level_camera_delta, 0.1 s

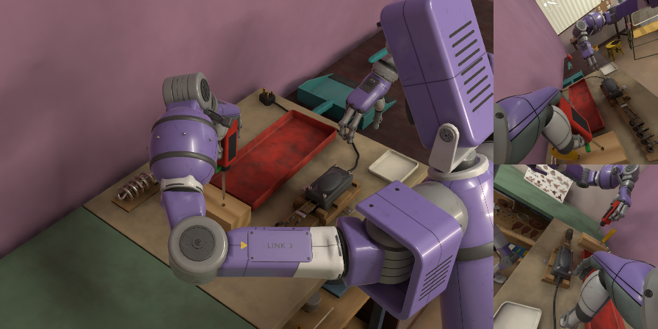R 301 949 1269, 0 100 0, -82 0 -57, 76, tips 15 1 124, 24 92 126, 6 92 125, -10 40 66. L -24 840 1057, 2 100 2, -48 3 -88, 35, tips 12 -24 124, 18 -73 125, 3 -75 126, -14 -67 121. Base. Camera 1926, 1 64 77, 100 -2 0

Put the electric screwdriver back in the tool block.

R487504483500468500499t500500500i500500499m500500500r500500500 L496502497499502500485t509444467i501532488m502523492r502502500 B500500500
